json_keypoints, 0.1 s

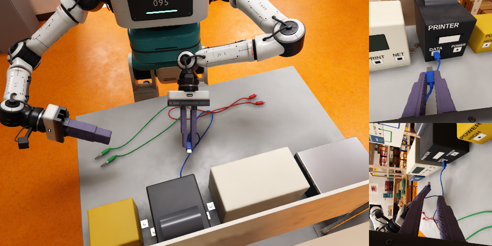R 512 -198 977, 20 92 -34, -7 -34 -94, 26. L 518 43 899, 80 -9 -60, 0 -99 16, 15. Base. Camera 945 11 1650, -56 3 -83, 10 99 -3
{"right": {"points": [488.1, -308.4, 1018.1, 514.2, -190.7, 998.4, 510.8, -206.1, 955.3]}, "left": {"points": [422.2, 54.0, 971.1, 517.7, 25.6, 902.1, 517.6, 60.0, 896.5]}, "base": [0.0, 0.0, 0.000]}

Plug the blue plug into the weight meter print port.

{"right": {"points": [488.2, -308.4, 1018.0, 514.2, -190.7, 998.2, 510.8, -206.1, 955.1]}, "left": {"points": [427.7, 92.4, 960.7, 524.2, 83.0, 889.2, 522.7, 102.8, 887.4]}}
